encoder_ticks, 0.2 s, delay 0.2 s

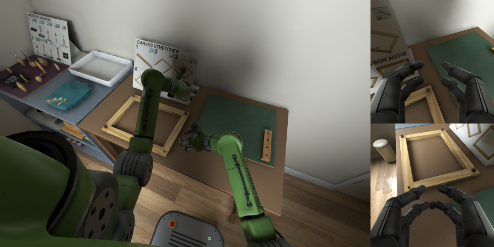R joints -27 -42 88 52 55 -74 63, 453 134 100, 27 70 -66, 93 -36 0, 21, tips 18 -19 147, 18 19 147, -18 13 145, -18 -13 145. L joints 10 -10 71 54 57 -91 81, 667 180 196, 66 -37 -66, -49 -87 0, 34, tips 18 25 146, 18 -25 146, -18 -25 146, -18 25 147. Torso joints 649. Base. Head 18 54. Camera 102 23 727, 56 18 -81, 31 -95 0
1740,1572,3050,2641,2670,1207,2763,21,18,-19,147,18,19,147,-18,13,145,-18,-13,145,2164,1939,2861,2662,2694,1012,2965,34,18,25,146,18,-25,146,-18,-25,146,-18,25,147,649,0,0,2048,2250,2660

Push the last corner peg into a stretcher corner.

1584,1623,3027,2605,2575,1290,2843,22,18,-19,147,18,19,147,-18,-2,138,-18,2,138,2164,1939,2861,2662,2695,1012,2965,33,18,25,146,18,-25,146,-18,-25,146,-18,24,147,649,0,0,2048,2249,2660
